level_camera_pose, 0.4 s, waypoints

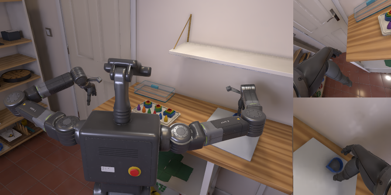R 609 693 1097, 0 100 0, 56 0 83, 84, tips 15 -3 125, 24 96 125, 6 97 126, -10 41 66, -22 39 60. L -318 621 1091, 0 100 0, -8 0 -100, 96, tips 15 12 123, 21 -106 124, 4 -106 125, -13 -107 122, -28 -104 102. Base. Camera 758, 1 49 87, 100 -2 0
R652673524500600500556500583084t500500500i500500500m500500500r500500500l500500500 L420655523500600500492500400096t500500500i500500500m500500500r500500500l500500500 B500500500

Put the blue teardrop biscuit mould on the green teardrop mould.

R652676524500600500556500583073t500508500i500491500m500492500
